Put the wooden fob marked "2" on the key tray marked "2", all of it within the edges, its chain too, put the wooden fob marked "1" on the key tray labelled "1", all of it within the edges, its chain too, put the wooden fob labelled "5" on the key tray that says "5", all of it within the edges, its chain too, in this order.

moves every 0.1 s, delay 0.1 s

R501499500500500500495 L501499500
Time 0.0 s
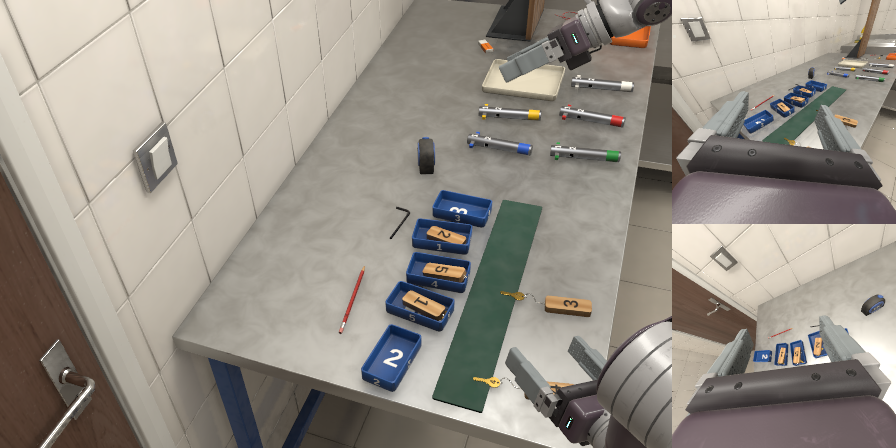C541 R558651509414550509530536588094e625559484 L554692398463507593590527534094e557624332

R499501500499499499500
R497503500499498496490
R493507499498497492500
R488511499496496489488
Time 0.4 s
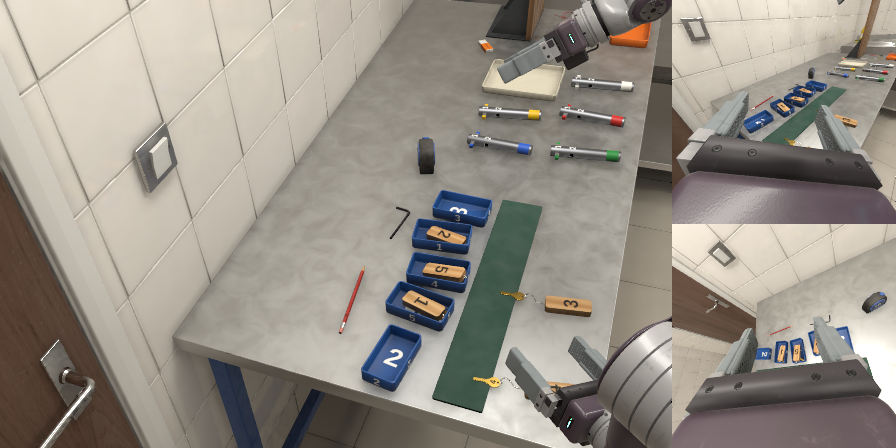C541 R556653509417555506530536588080e624558484 L554692398463507593590527534094e557624332

R485516500496495487500
R484520500497495485487
R483527500499495484500
R482536500501496484488
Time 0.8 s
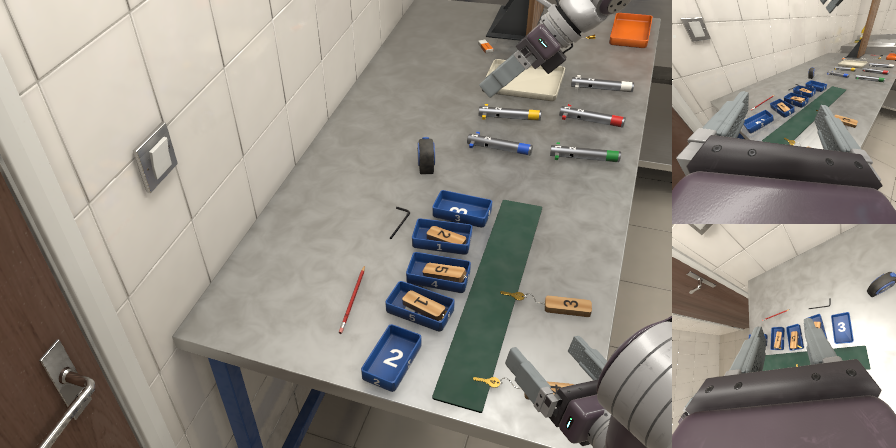C541 R549663509431572496531534589055e614560489 L554692398463507593590527534094e557624332

R482543501503498485500
R483546501505499487495
R485547501507500489500
R487548501508501492500
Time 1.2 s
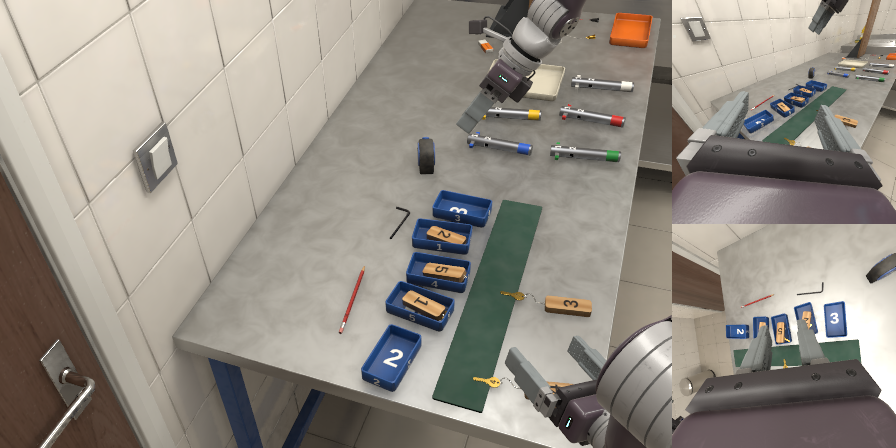C541 R541683509447585499534522591038e598572492 L554692398463507593590527534094e557624332

R487547502508502494500
R488547502508502495497
R489547502509501495500
R490542502508501497500
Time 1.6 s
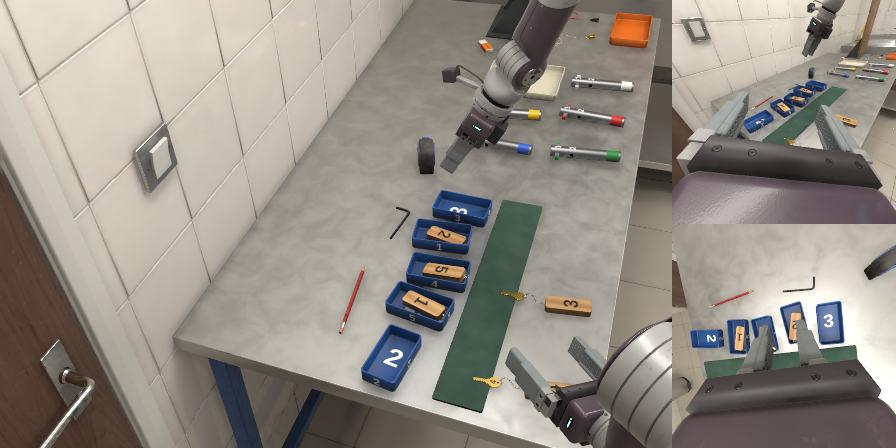C541 R535704510455589510537508592035e590591490 L554692398463507593590527534094e558624332

R492533501506502498500
R495523501505501499500
R498514501
hold
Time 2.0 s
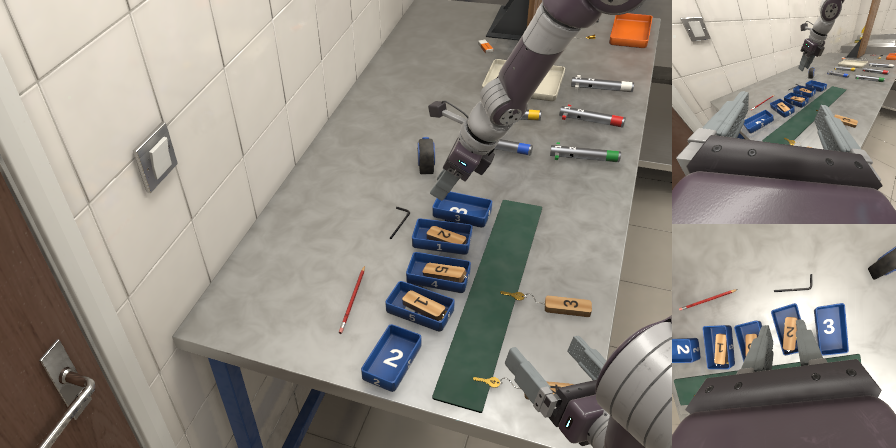C541 R532716511458589517538501592035e590605486 L554692398463507593590527534094e558624332

R501499501501501500500
hold
hold
hold
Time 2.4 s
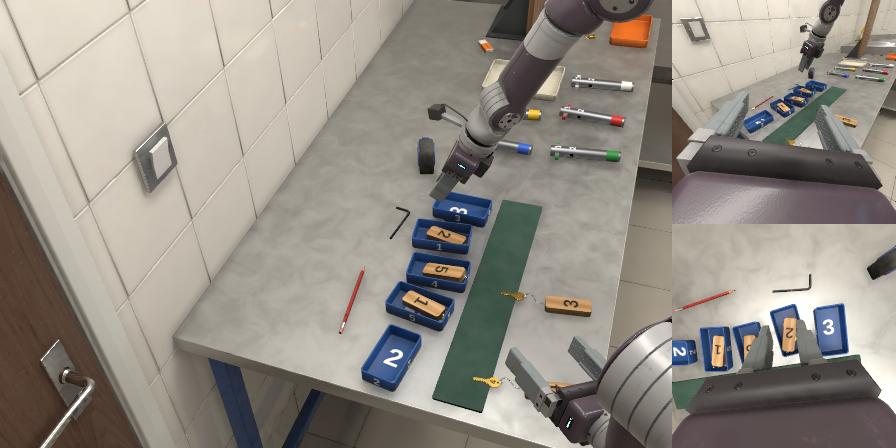C541 R531716511459589518539500592035e591606485 L554692398463507593590527534094e558624332

hold
hold
R503499501
hold
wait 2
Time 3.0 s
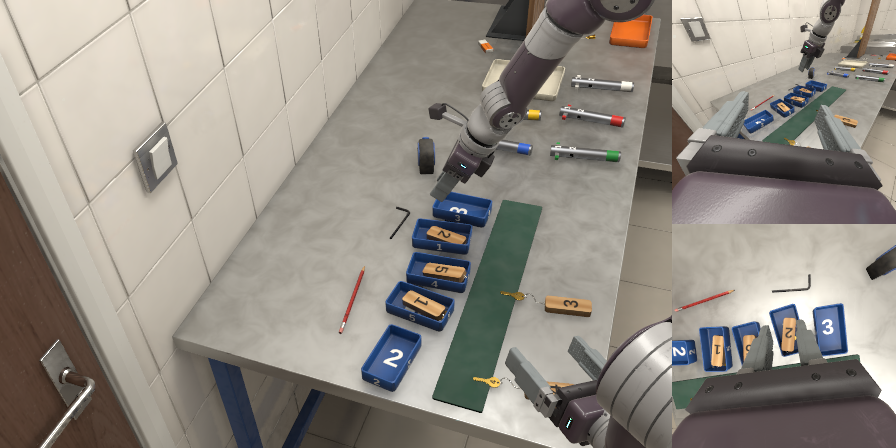C541 R532715511458589518539500592035e591606485 L554692398463507593590527534094e558624332

R501500500 L501500500
R501505500e499505501 L501505500e500506501
R501512500e499513501 L501513500e500513501
R501520500e500521500 L501520501e499521501
R501525500e500526500 L501525501e499526500
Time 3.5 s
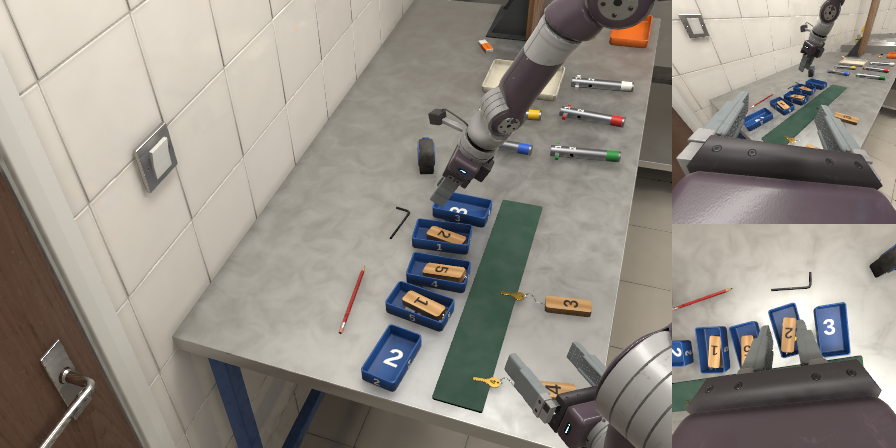C541 R532721511459589518539500592035e591611485 L554698398463507593590527534094e558629332

R501525500e500526500 L501524500e500525500
R501523500e500524501 L502523500e500524500
R501521500e500522501 L502521500e500522500
R502518500e500519501 L501518500e500519501
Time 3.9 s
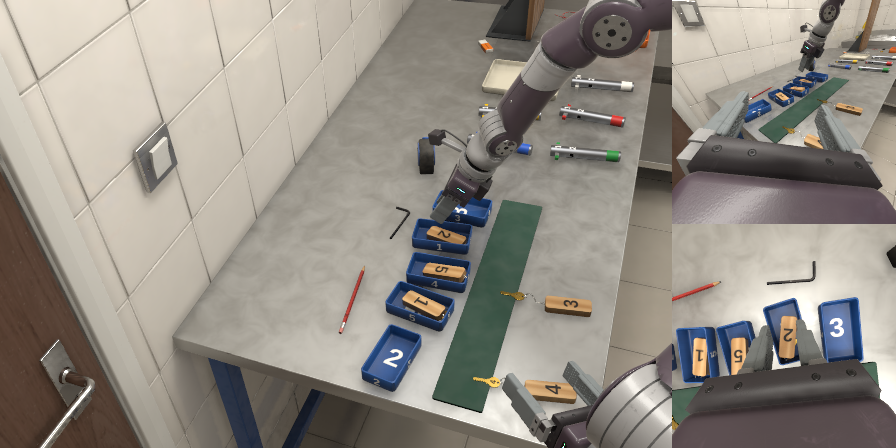C541 R532732511459589518539500592035e591622485 L554708398463507593590527534094e558640332

R501512500e500513500 L501512500e499513500
Re500506501 Le499506501
Re500502500 Le499502500
hold
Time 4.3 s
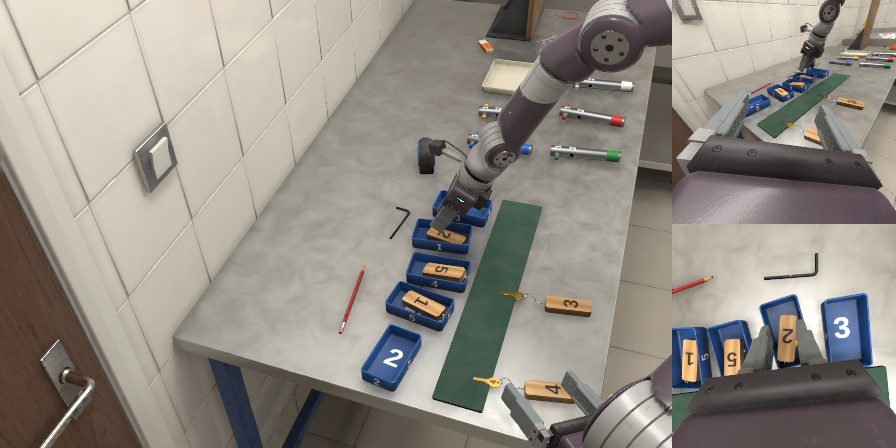C541 R532735511458589518539500592035e591625485 L554711398463507593590527534094e557643332

hold
hold
R501505501
R502510502500499501500
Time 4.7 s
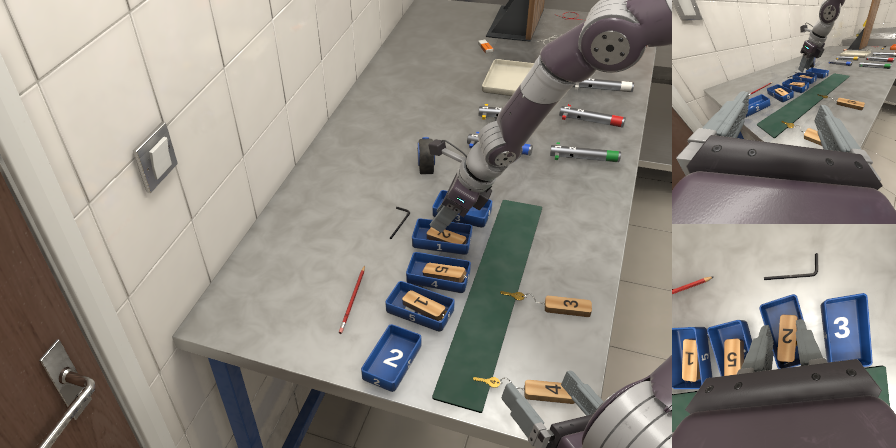C541 R532736511459589518539500592035e591626485 L554712398463507593590527534094e557643332

R502512501
R501512501
R501511500
R502511500
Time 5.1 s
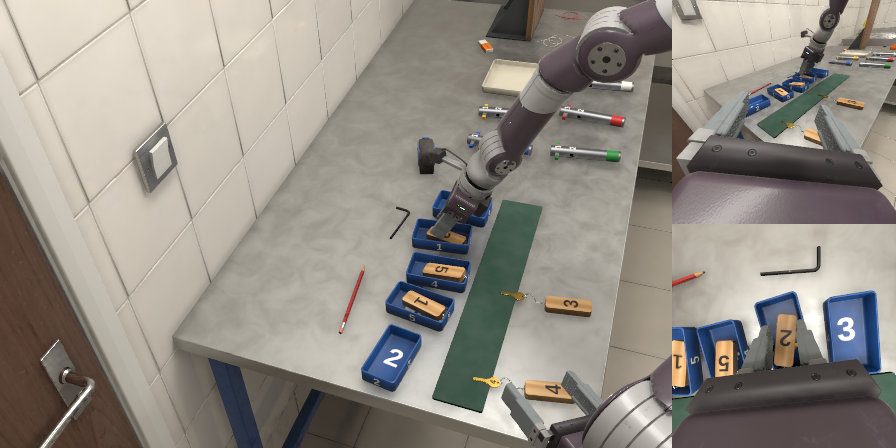C541 R532741511458589517538500592035e591631486 L554712398463507593590527534094e557643332

R501510500
R501508500500500500500
R501505500
hold
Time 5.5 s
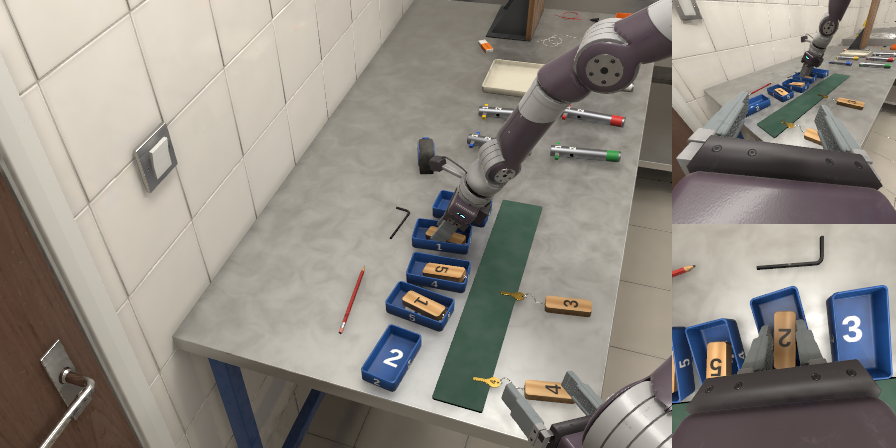C541 R532745511458589517538500592034e591635486 L554712398463507593590527534094e557643332

R501500500
R501500500500500500490
R501500500500500500490
R501499500500500500490
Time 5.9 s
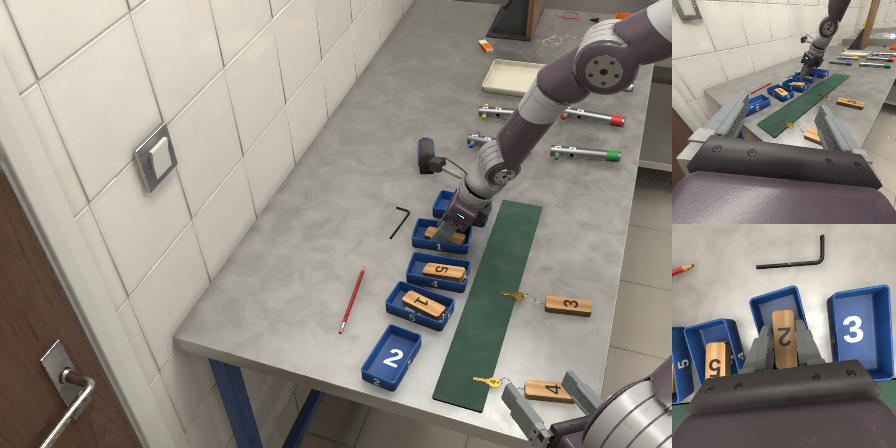C541 R532745511458589517538500592029e591635486 L554712398463507593590527534094e557643332

R501499500500500500490
R501497500
R501489500
R501478500
